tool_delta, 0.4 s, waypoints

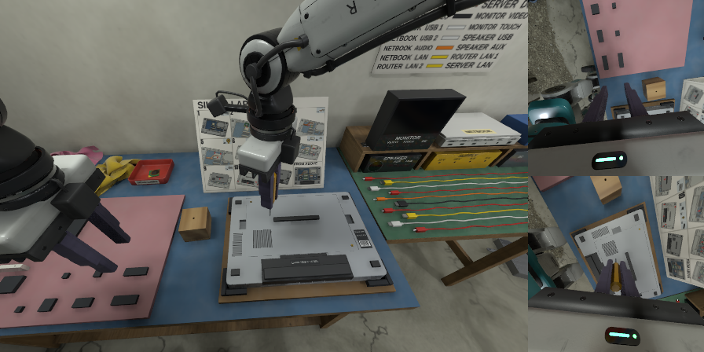R 12 325 258, 1 100 0, 43 0 90, 17. L -262 330 144, 1 100 0, -5 0 100, 40. Base. Head 0 45. Camera 1335, 0 71 71, 100 0 0

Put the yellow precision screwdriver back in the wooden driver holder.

R518492497501501503483 L593501487500501500500 B500500500 E500500
